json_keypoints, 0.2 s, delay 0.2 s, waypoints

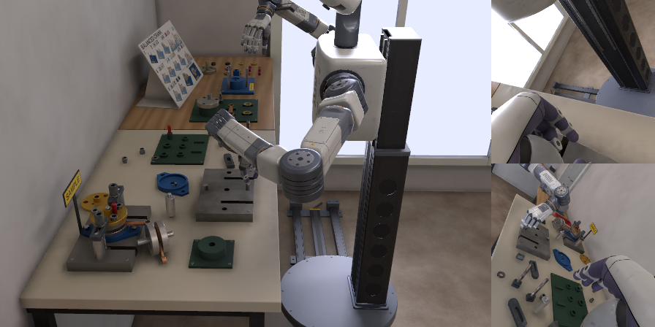R 313 -326 281, 11 29 -95, 33 89 31, 96, tips 15 -12 123, 21 106 124, 4 106 125, -13 107 122, -28 104 102. L 326 214 59, 2 1 -100, 64 77 2, 10, tips 13 -31 122, 15 -68 125, 6 -43 74, -10 -41 66, -21 -39 60. Camera 279 1551 842, 4 -88 -48, -100 -4 -1
{"right": {"points": [300.3, -360.7, 394.9, 293.9, -378.0, 262.9, 331.9, -274.3, 298.5], "thumb": [15.0, -12.1, 123.1], "index": [21.1, 105.7, 124.2], "middle": [4.0, 106.3, 125.3], "ring": [-12.5, 106.7, 121.6], "little": [-28.1, 104.4, 102.2]}, "left": {"points": [323.5, 212.4, 179.1, 335.2, 225.3, 59.5, 316.3, 202.5, 58.8], "thumb": [13.2, -30.9, 122.1], "index": [15.3, -67.6, 125.4], "middle": [6.2, -43.5, 73.9], "ring": [-10.1, -40.6, 66.2], "little": [-21.5, -38.9, 59.5]}}

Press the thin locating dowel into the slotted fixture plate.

{"right": {"points": [302.6, -358.7, 395.0, 295.9, -376.1, 263.0, 335.2, -272.8, 298.4], "thumb": [14.9, -12.0, 123.1]}, "left": {"points": [324.5, 215.2, 159.9, 336.6, 229.8, 39.9, 312.5, 200.0, 39.9], "thumb": [17.6, -21.8, 126.2], "index": [15.0, -67.7, 125.4], "middle": [6.1, -43.7, 74.0], "ring": [-10.1, -40.6, 66.4], "little": [-20.8, -39.1, 58.5]}}
